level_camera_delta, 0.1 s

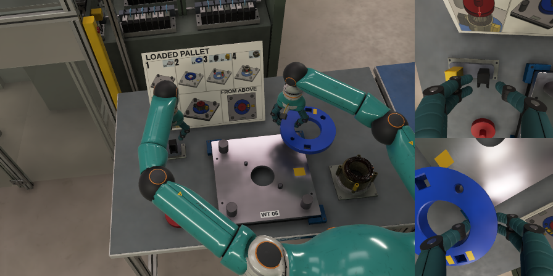R 210 1119 818, 2 100 0, -92 2 40, 39, tips 0 -29 145, 12 27 146, -12 27 146. L -189 1132 778, -5 100 -1, 100 6 8, 40, tips 0 29 146, 12 -28 146, -12 -28 146. Base. Camera 1233, -5 83 56, 100 6 0

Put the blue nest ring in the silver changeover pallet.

R480499489500530499485t500529489i500480494m500480493 L500500500500500500501t500500500i500500500m500500500
